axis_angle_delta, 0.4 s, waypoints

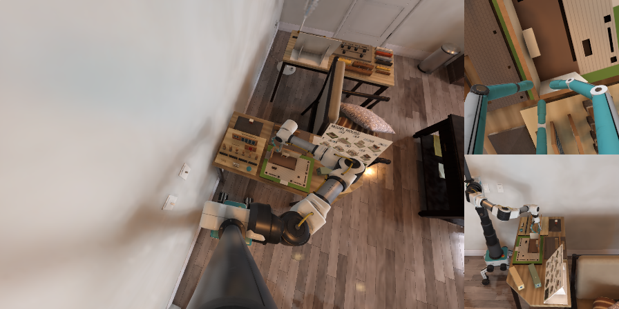R 570 -240 124, 2 -4 -100, -55 83 -4, 32, tips 0 -23 199, 19 11 199, -20 12 199. Base. Camera 32 2 1212, 35 8 -93, 20 -98 -1

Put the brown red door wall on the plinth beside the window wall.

position: -0.1 5.1 0.1; rotation: 0.03 -0.02 -1.00 34.6; gripper: 3.3; thumb: 0.0 0.0 0.0; index: 0.1 0.0 0.0; middle: 0.0 0.0 0.0
base: 0.0 0.0 0.0
